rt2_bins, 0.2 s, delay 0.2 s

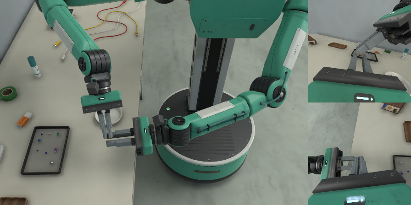R 572 -416 124, 64 16 -75, 26 -97 2, 4. L 571 -412 94, 16 -99 0, -99 -16 1, 18. Camera 1078 -270 830, -67 -1 -75, -2 100 0

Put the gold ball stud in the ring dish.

0 113 119 127 130 125 128 255 128 128 128 128 128 128 214
